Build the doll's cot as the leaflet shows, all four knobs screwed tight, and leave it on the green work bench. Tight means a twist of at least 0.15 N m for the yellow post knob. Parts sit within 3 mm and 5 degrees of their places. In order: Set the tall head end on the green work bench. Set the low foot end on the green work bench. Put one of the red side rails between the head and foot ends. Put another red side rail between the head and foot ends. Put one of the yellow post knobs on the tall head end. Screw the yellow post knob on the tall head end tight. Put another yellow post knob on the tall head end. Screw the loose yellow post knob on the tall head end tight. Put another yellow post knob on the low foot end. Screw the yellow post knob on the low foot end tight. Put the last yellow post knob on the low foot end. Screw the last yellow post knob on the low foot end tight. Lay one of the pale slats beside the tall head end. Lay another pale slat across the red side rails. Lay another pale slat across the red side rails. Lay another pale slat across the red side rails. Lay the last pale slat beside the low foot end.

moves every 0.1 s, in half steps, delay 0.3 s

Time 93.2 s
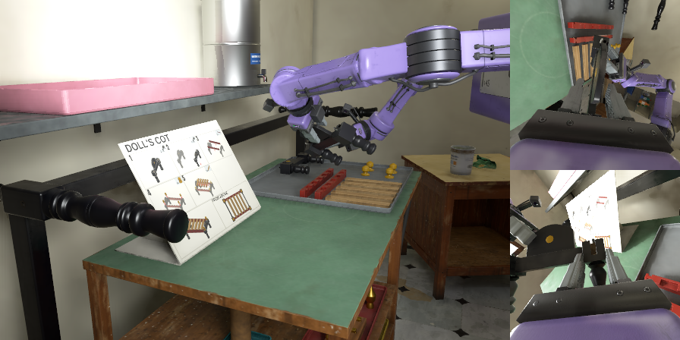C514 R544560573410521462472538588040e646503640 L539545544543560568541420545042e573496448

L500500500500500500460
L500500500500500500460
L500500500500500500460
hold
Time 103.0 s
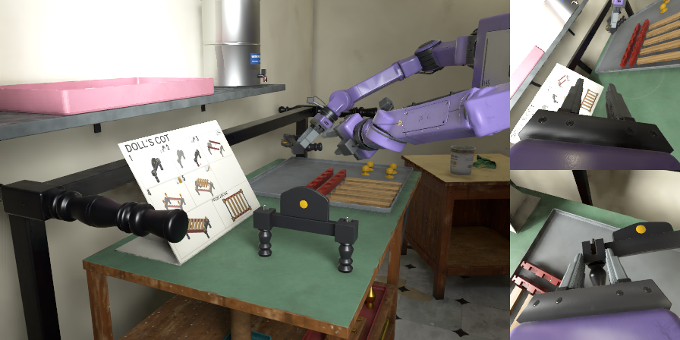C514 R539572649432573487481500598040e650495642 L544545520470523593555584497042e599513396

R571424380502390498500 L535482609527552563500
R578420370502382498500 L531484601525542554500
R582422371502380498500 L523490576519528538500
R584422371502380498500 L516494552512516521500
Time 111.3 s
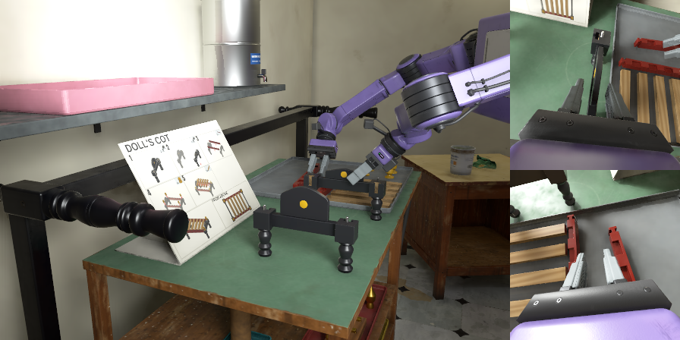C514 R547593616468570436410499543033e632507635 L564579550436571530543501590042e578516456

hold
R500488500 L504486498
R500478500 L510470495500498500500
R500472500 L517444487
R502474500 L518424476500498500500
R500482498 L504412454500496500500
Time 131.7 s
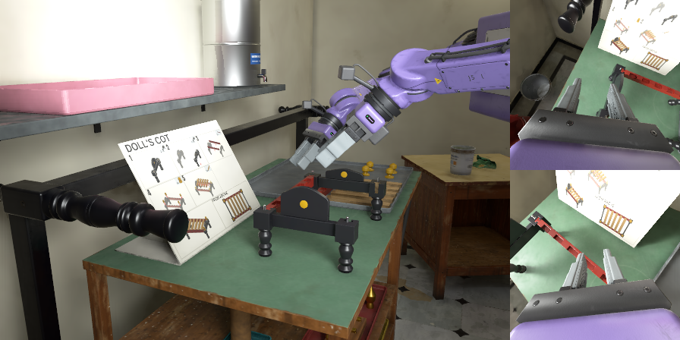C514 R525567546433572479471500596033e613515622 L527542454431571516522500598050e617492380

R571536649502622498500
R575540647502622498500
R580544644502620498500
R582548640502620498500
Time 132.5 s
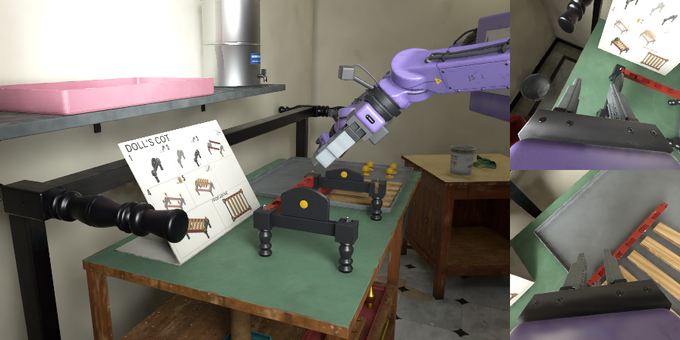C514 R551580603479571567596502527033e617516624 L527542454431571516522500598050e617492380

R547546564500558498500
R527530537500532498500
R513516515500514500500
hold
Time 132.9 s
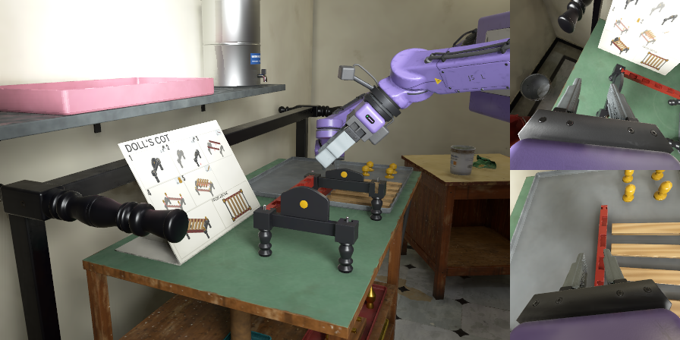C514 R563590623524571566594501466033e619520624 L527542454431571516522500598050e617492380

hold
hold
R500506502500500498500
R502514502
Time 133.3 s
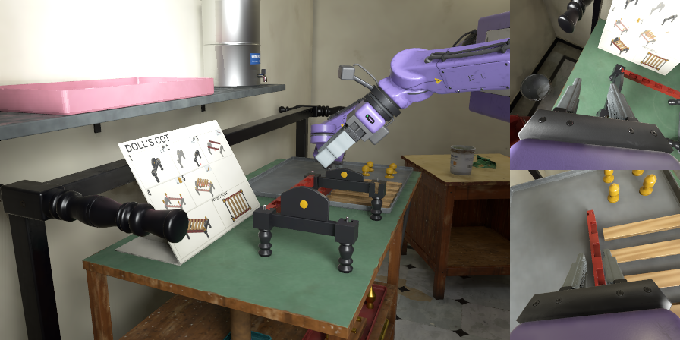C514 R566593626530571564590501456033e620521623 L527542454431571516522500598050e617492380

R502526504
R504532504
R502530504
R502522502
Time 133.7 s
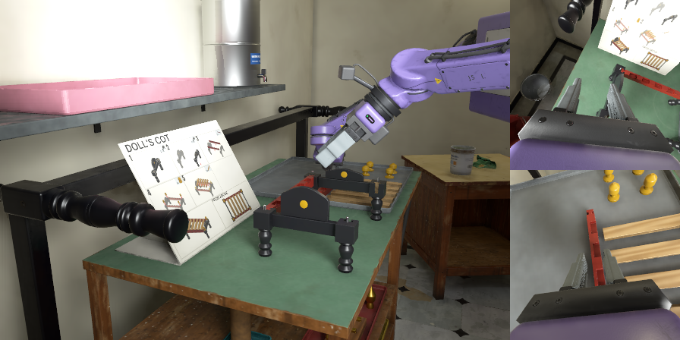C514 R566595627531571564590500456033e619523622 L527542454431571516522500598050e617492380

hold
hold
R500500500
R500500500500500500467
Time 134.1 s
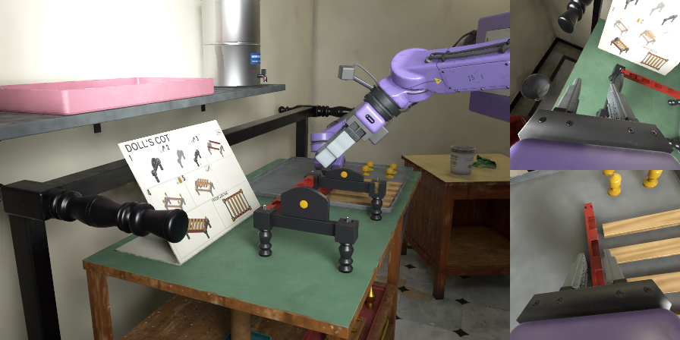C514 R566600627531570564590500456033e619525621 L527542454431571516522500598050e617492380

hold
hold
hold
hold
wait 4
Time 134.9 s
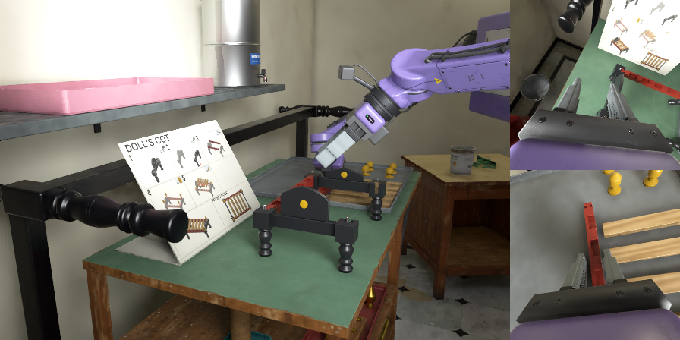C514 R566600627531571564590500456019e619525621 L527542454431571516522500598050e617492380

hold
R500488500
R500474500
R498444498500498500500
R497418492500494500500
R492392475500482500500
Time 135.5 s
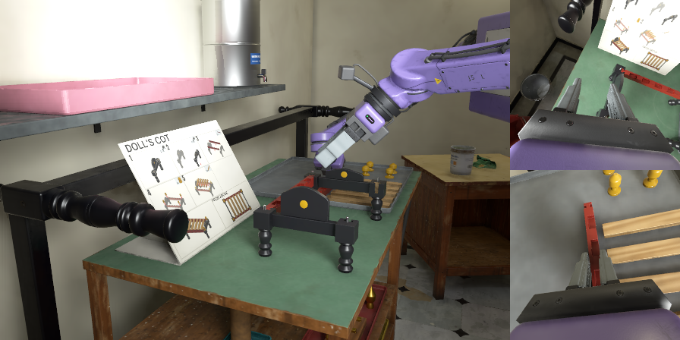C514 R566598627531571564590500457020e619524622 L527542454431571516522500598050e617492380

R488380459500470498500
R484380436500454498500
R479390416498440498500e493446513
R477406396498426498500e491458507
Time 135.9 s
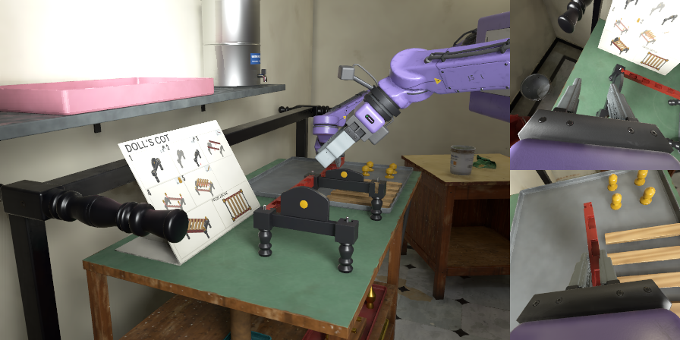C514 R565580623523571567594501466020e620514627 L527542454431571516522500598050e617492380

R476420381500416498500e486470499
R477434370500408500500
R476446359498402500500
R479460354498398498500
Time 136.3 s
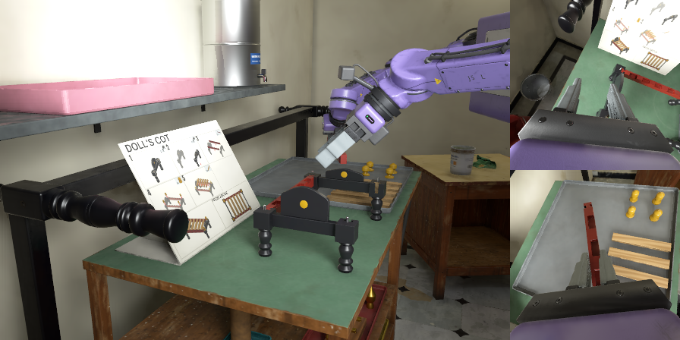C514 R561562606493571570599500510020e619505629 L527542454431571516522500598050e617492380

R479470348498396498500
R480478342498394500500
R482484338498392500500e493528487
R488492336498390500500
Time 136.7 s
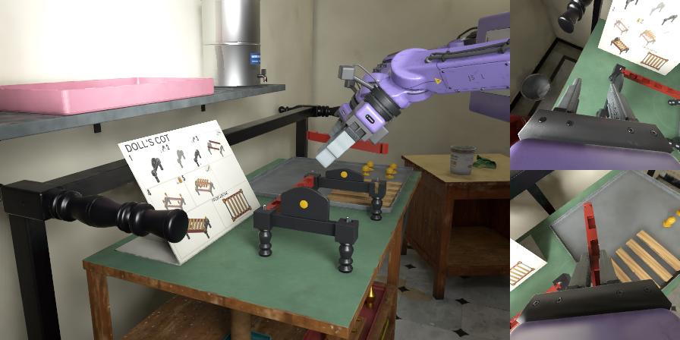C514 R557554583458572555579499561020e616504628 L527542454431571516522500598050e617492380

R493498335498390500500
R497506333496390500500
R501512333496390498500
R502520336496392498500e482530474
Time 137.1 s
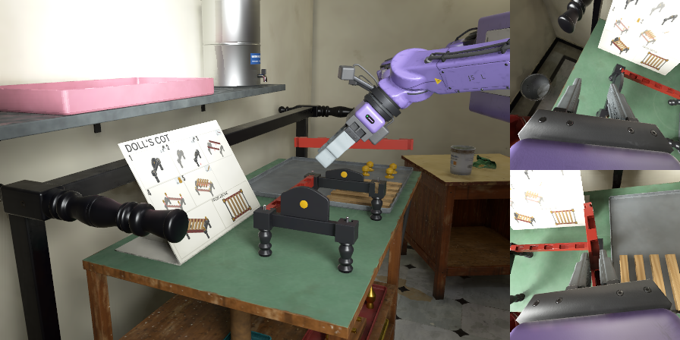C514 R554552549432572510514499599020e614508625 L527542454431571516522500598050e617492380

R506528340496394500500e473530463
R511542348496398500500e466528455
R516552363496404500500e461520446
R517562395498424500500e466520449
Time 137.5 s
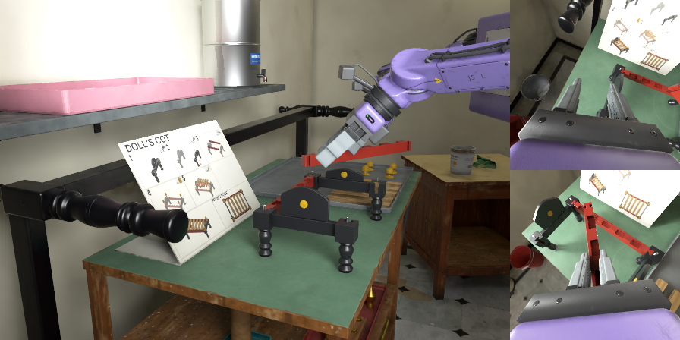C514 R555555519442573465447499585020e610513619 L527542454431571515522500598050e617492380

R514566427498446500500
R509556461498470500500
R505538484
R502520498
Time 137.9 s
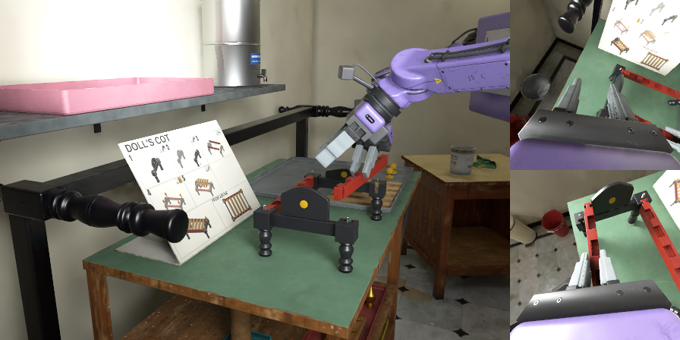C514 R558566498467573440412500548020e603517610 L527543454431571516522500598050e617492380

hold
hold
hold
hold
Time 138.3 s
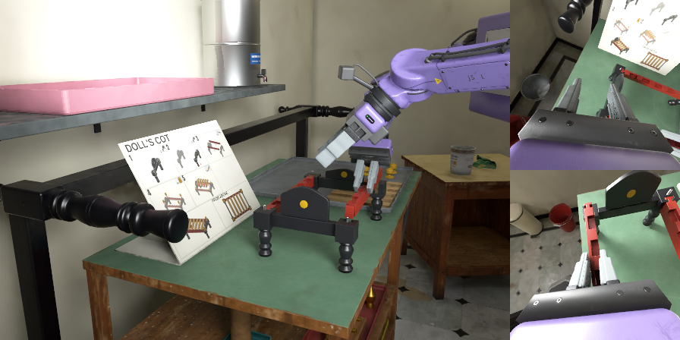C514 R558571496470573438410500543020e603519608 L527542454431571516522500598050e617492380

R498500498
R498504498
R498508498
R500512500
R500512500
R500512502
